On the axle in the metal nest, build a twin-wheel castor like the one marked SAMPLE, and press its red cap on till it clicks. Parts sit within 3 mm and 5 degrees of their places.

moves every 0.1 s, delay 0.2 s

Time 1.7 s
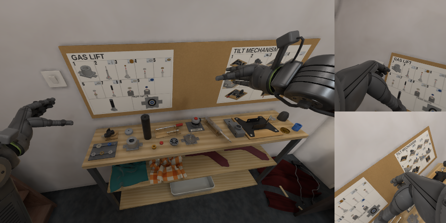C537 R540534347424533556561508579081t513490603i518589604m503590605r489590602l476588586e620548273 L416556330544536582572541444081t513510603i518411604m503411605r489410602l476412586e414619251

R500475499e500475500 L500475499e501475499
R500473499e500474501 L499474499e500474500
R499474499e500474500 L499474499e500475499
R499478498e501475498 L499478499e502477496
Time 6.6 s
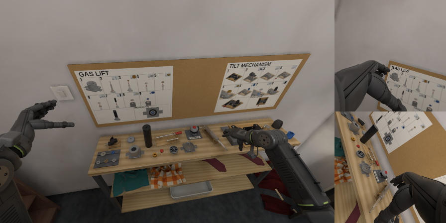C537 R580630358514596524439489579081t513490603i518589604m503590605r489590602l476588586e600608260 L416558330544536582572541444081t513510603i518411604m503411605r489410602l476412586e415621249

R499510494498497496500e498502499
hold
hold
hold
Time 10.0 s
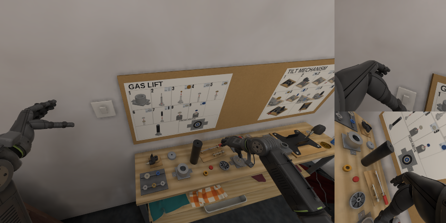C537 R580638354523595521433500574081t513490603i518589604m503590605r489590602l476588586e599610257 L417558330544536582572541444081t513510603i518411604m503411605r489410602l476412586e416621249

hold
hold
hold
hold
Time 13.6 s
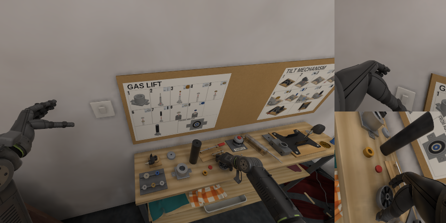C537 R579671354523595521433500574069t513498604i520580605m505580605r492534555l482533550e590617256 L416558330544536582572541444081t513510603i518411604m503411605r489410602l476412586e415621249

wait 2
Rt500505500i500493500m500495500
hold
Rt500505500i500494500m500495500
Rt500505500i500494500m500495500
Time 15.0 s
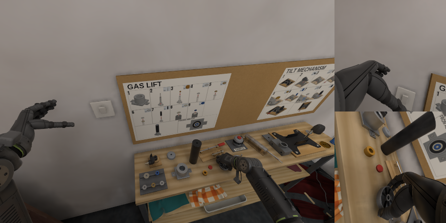C537 R579672354523595521433500574052t512505604i520569605m505568605r492534555l482533550e589618256 L416558330544536582572541444081t513510603i518411604m503411605r489410602l476412586e415621249

R500496499t502524496i499486498m500487497l501500498
R500490499r500500498l501500498
R501479499t501524496r500500498
R502466500r500500498l500500498
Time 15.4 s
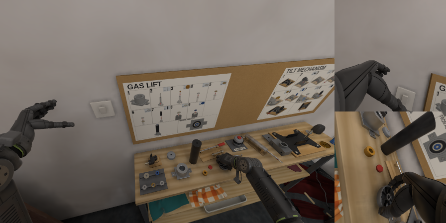C537 R579671354523595521433500574048t513508604i521568605m505568605r492534552l483533548e589617256 L416558330544536582572541444081t513510603i518411604m503411605r489410602l476412586e415621249

R507454502
R517447505r500500498l500500498
R530450509
R543459514e521479516
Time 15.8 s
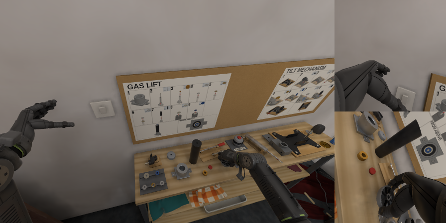C537 R580661354523595521433500574048t512508604i521568605m506568605r492534551l483533546e593615255 L416558330544536582572541444081t513510603i518411604m503411605r489410602l476412586e415621249

R549473516t502525496r500501498l500501499e516481518
R548485516
R539497512
R525506507
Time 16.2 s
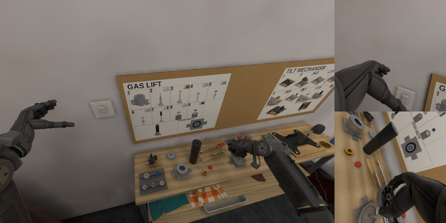C537 R593646359523595521433500574048t512508604i521568605m506568605r492534549l482533544e600608260 L416558330544536582572541444081t513510603i518411604m503411605r489410602l476412586e415621249

R512508503
R504506500t503525496m499488498r499501499l500501499
hold
hold
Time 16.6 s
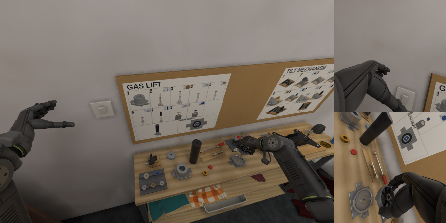C537 R604648362523595521433500574048t512508604i521568605m506568605r492534548l482534544e601605264 L416558330544536582572541444081t513510603i518411604m503411605r489410602l476412586e415621249

hold
hold
hold
hold
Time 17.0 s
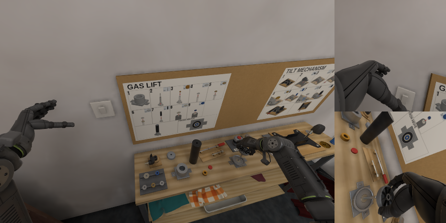C537 R604648362523595521433500574048t514508605i520568605m505568605r491535547l482535543e601605264 L416558330544536582572541444081t513510603i518411604m503411605r489410602l476412586e415621249

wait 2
R498504498
R498509498
R498513498t501525496r500501500
R498513498
R498510498
R499507499
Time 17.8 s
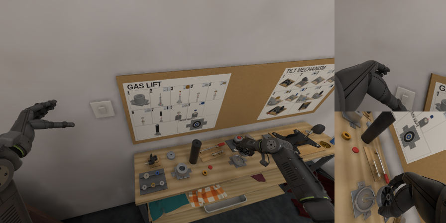C537 R604651362523595521433500574048t514508605i520568605m505568605r491535547l482535543e601606264 L416558330544536582572541444081t513510603i518411604m503411605r489410602l476412586e415621249

R500505499
R500504499
R499503499
R499501499
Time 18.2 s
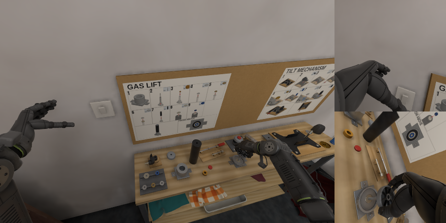C537 R604654362523595521433500574048t513508604i520568605m505568605r491536547l482535543e600607264 L416558330544536582572541444081t513510603i518411604m503411605r489410602l476412586e415621249

hold
hold
R500507499t500525496i498487498m501489497
R500515499
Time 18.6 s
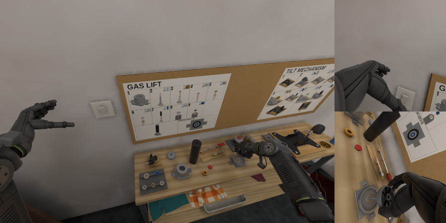C537 R604655362523595521433500574048t513508604i520568605m505568605r491536547l482535543e599608264 L416558330544536582572541444081t513510603i518411604m503411605r489410602l476412586e415621249

R499524499
R499527498
R499524499
R499519498
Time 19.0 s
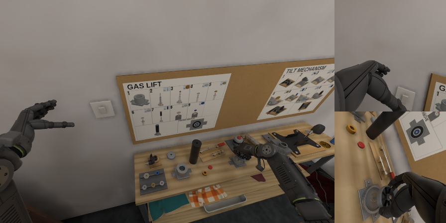C537 R604663362523595521433500574048t512508604i520568605m506568605r491536547l482535543e597609266 L416558330544536582572541444081t513510603i518411604m503411605r489410602l476412586e415621249

R499511499
hold
hold
hold
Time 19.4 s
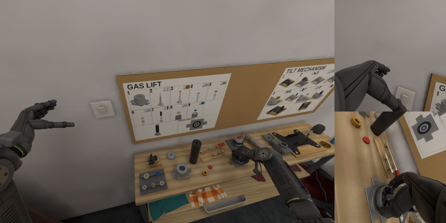C537 R604668362523595521433500574048t512508604i520568605m506568605r491536547l482535543e595611267 L416558330544536582572541444081t513510603i518411604m503411605r489410602l476412586e415621249

Rt502519498i499490499m500491498
Rt501506500i500497500m500497500
Rt500499500i500501500m500501500
Rt500499500i500501500
Rt500499500i500502500m500502500
Rt500498500i500502500m500502500
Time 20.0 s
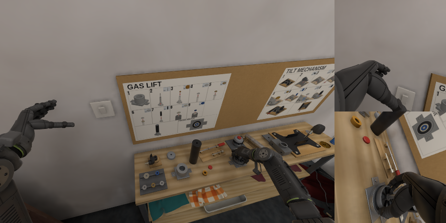C537 R604668362523595521433500574051t512506604i520569605m506569606r491536547l482535543e595611267 L416558330544536582572541444081t513510603i518411604m503411605r489410602l476412586e415621249

Rt500495500i500506500m500506500r500499501l500500501
Rt500494500i500509500m500508500r500498503l501498502
Rt500496500r500499505l500498504
Rl500499503
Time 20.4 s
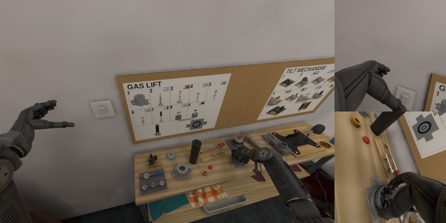C537 R604668362523595521433500574056t512503605i520572605m506572606r491536547l482535543e595611267 L416558330544536582572541444081t513510603i518411604m503411605r489410602l476412586e415621249

R500498499r500500502
R500492499r500500502l501500501
R499484499l501500501
R499471498500499500500r500500502l500500501
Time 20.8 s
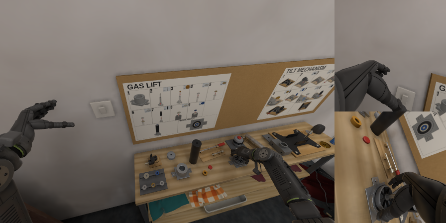C537 R604668362523595521433500574067t512499604i520579605m506578606r491534552l482533547e595611267 L416558330544536582572541444081t513510603i518411604m503411605r489410602l476412586e415621249

R497460497500498500500r500500502l500500501
R488452493500496500500l500500501
R477450487501494499500l500500501
R463457480501493499500r500500501l500500501e508497480
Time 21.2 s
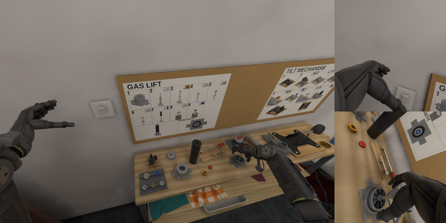C537 R604659362523595521432500574067t512499604i520579605m506578606r492534554l482533548e598608265 L416558330544536582572541444081t513510603i518411604m503411605r489410602l476412586e415621249

R452468475501492499500l500500501
R445478473501492499500
R442486473500492500500l501500501
R440491475500492500500
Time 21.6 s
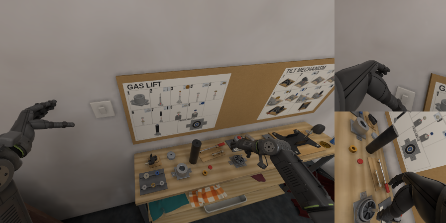C537 R590643355523594525426500567067t512499604i520579605m506578606r492534555l482533549e602607256 L416558330544536582572541444081t513510603i518411604m503411605r489410602l476412586e415621249

R438495477500492500500
R437497481501492500500e485514499
R436499484501492499500e481516505
R435499489501492500500e477518511
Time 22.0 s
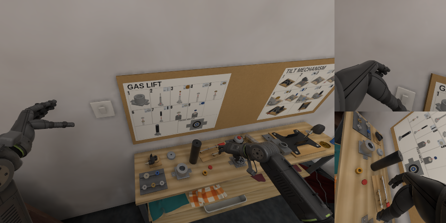C537 R572640348522594527421501561067t512499604i520579605m506578606r492534555l482533550e600609253 L416558330544536582572541444081t513510603i518411604m503411605r489410602l476412586e415621249

R435499493501492500500
R435499498501492500500
R434499502501492499500e474512530
R435499506501492499500e474508535
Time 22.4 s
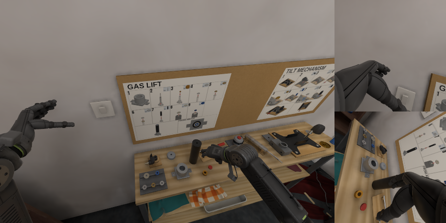C537 R549640344520593530415501553067t512499604i520579605m506578606r492534555l482533550e593615256 L416558331544536582572541444081t513510603i518411604m503411605r489410602l476412586e415621249

R436499509501492499500
R438500513501492500500
R438500515501492500500
R438501518501492500500
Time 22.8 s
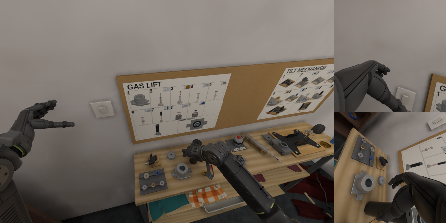C537 R523640346519592533410503544067t512499604i520579605m506578606r492534555l482533550e579620270 L416558330544536582572541444081t513510603i518411604m503411605r489410602l476412586e415621249

R439503520501492500500
R440506522501492500500
R441509523501492499500
R443515523501492499500
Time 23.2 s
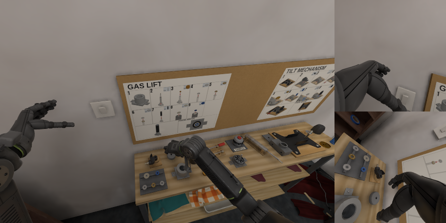C537 R504641352517592535407503537067t512499604i520579605m506578606r492534555l482533550e567621279 L416558330544536582572541444081t513510603i518411604m503411605r489410602l476412586e416621249

R447520521501492500500e464487528
R460528516501493500500e479485525
R475532511501495500500e489488518
R489530505501497501500
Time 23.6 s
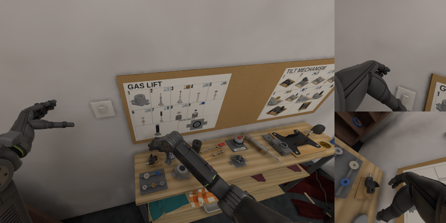C537 R483646361515592537404505527067t512499605i520579605m506578606r492534556l482533550e552618289 L416558330544536582572541444081t513510603i518411604m503411605r489410602l476412586e416621249

R497523502
R501513500
hold
R501502499
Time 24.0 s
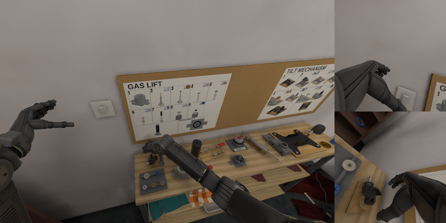C537 R476656364513591538403505523067t512499605i520579605m506578606r492534556l482533550e548615294 L416558330544536582572541444081t513510603i518411604m503411605r489410602l476412586e416621249

hold
hold
R501499499
hold
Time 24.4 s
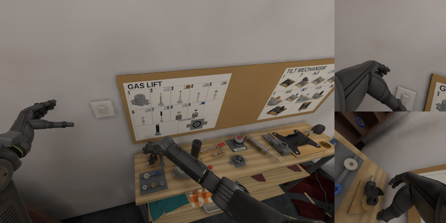C537 R476657364513591538403504523067t512499605i520579605m506578606r492534556l482533550e548615293 L416558330544536582572541444081t513510603i518411604m503411605r489410602l476412586e416621249

R502503499500499500500t501505500i499496500m500496500
R503510498500497500500t501506501i499497501m500497500
R503518498500495500500t500501500i500498500m500499500
R503523498500496500500t500503500i500499500m500498500
R502522498500497500500t500511500i500494500m500494499r500500498l500500498
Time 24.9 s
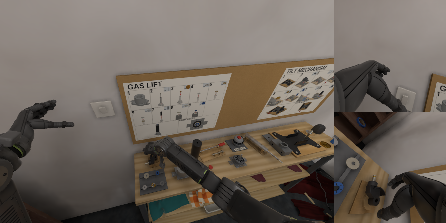C537 R477660363512591539402504521060t513504605i520576606m506576606r492534556l482533550e549615293 L416558330544536582572541444081t513510603i518411604m503411605r489410602l476412586e416621249

R501518498t500499500i500501500m500500499r500499500l500499500
R501512499t500497500i500500499m500501500l500500501
R501506499r500500501l500500501
hold
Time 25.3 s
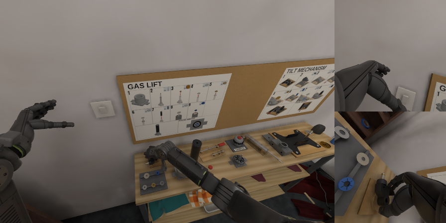C537 R477667363511591539402504517054t513507605i520574606m506573605r492534555l482532549e548616293 L416558330544536582572541444081t513510603i518411604m503411605r489410602l476412586e416621249

hold
Ri500500501
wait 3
R501500499
hold
hold
Rt500503500i500497500m500495500
hold
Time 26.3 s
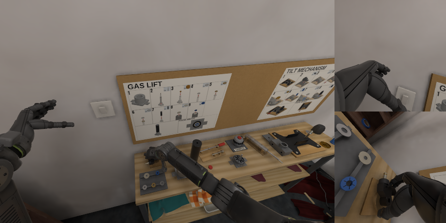C537 R477668363511591539402504517058t513504605i520574606m506575605r492534556l482533550e548616292 L416558330544536582572541444081t513510603i518411604m503411605r489410602l476412586e416621249

Rm500495500
Rt500503500i500497500m500495500
Ri500497500m500495500
Rt500502500i500497500m500495500
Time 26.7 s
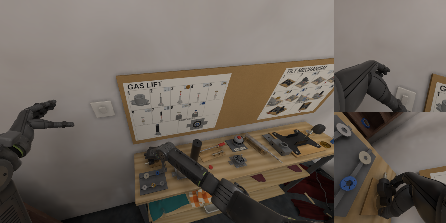C537 R477668363511591539402504517051t513507605i520571606m506569605r492534556l482533550e548616292 L416558330544536582572541444081t513510603i518411604m503411605r489410602l476412586e416621249

Rt500503500i500496500m500495500
Ri500495500m500495500
Rt500503500i500495500m500495500
Rt500499500i500494500m500500499
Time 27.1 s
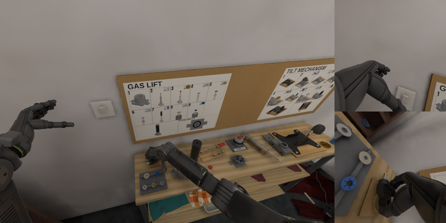C537 R477668363511591539402504517044t513509605i520567606m506564606r492534556l482533550e548616292 L416558330544536582572541444081t513510603i518411604m503411605r489410602l476412586e416621249

Ri500494499
hold
Rt500509499i500496499m500495499r500500499l500500499
Rt501519497i499493498m499491498r500500497l500500498
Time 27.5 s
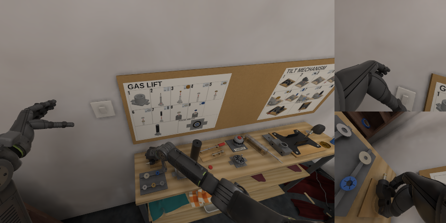C537 R477668363511591539402504517042t513508605i520561605m506563605r492534556l482533550e548616292 L416558330544536582572541444081t513510603i518411604m503411605r489410602l476412586e416621249

Rt502526495i499490498m499488497l501500498
Rt502523496i499489498l501501498
R501496499t502524495i499487497m500488497r500500498l501501498
R501490499r500500498
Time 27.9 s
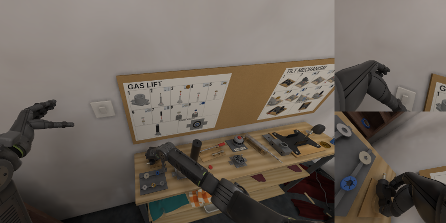C537 R477668363511591539402504517038t512511604i520561605m505561605r492534553l482533548e548616292 L416558330544536582572541444081t513510603i518411604m503411605r489410602l476412586e416621249

R501484499r500500498l500500498
R501478500
R505471498499501500500r500500498l500500498
R513462494499503501500
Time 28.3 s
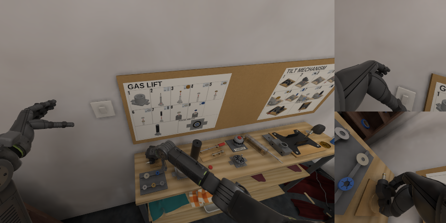C537 R477664363511591539402504517038t513511604i521561605m505561605r492534551l482534546e549616293 L416558330544536582572541444081t513510603i518411604m503411605r489410602l476412586e416621249

R526458488499505501500
R541461482499506501500i498487497r500501498l500501499
R552470477499507501500
R559478475499507501500
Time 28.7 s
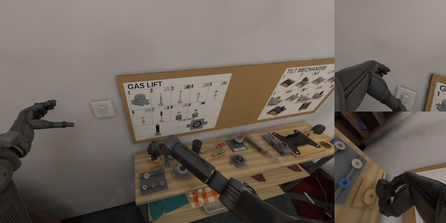C537 R483652361511592538402503521038t513511604i521561605m505561605r492534549l482534544e555616292 L416558330544536582572541444081t513510603i518411604m503411605r489410602l476412586e416621249

R562485475499507501500
R563490476499507500500
R564494478499507500500
R565496480499506500500
